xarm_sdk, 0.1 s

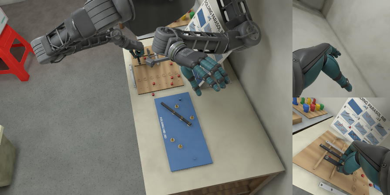R -180 -45 81, 0 0 -100, 41 91 0, 3, tips 15 33 124, 16 57 126, 7 44 71, -10 40 63. L 446 -154 505, 84 0 -55, -55 0 -84, 96, tips 15 12 123, 21 -106 124, 4 -106 125, -13 -107 122. Base. Camera 702 -471 1048, -52 25 -82, 57 82 -11
right.set_servo_cartesian([-179.5, -44.7, 81.5, 179.9, -0.2, 155.7])
right.set_gripper_position(22)
right.move_thumb(15.0, 32.8, 124.4)
right.move_index(16.2, 56.8, 125.8)
right.move_middle(6.5, 43.8, 71.1)
right.move_ring(-10.2, 40.3, 63.2)
left.set_servo_cartesian([445.6, -154.4, 504.7, -123.3, 0.1, -90.3])
left.set_gripper_position(850)
left.move_thumb(15.0, 12.0, 123.1)
left.move_index(21.1, -105.7, 124.2)
left.move_middle(4.0, -106.2, 125.3)
left.move_ring(-12.6, -106.9, 121.5)
base.move(0.0, 0.0, 0.0)

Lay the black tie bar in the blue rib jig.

right.set_servo_cartesian([-129.7, -46.0, 88.9, 179.7, 0.0, 157.9])
right.set_gripper_position(0)
right.move_thumb(15.7, 35.3, 123.7)
right.move_index(16.6, 54.5, 124.4)
right.move_middle(6.5, 43.7, 71.8)
right.move_ring(-10.2, 40.2, 64.0)
left.set_servo_cartesian([446.1, -154.3, 504.9, -123.3, 0.1, -90.3])
base.move(-0.2, 0.1, 0.0)
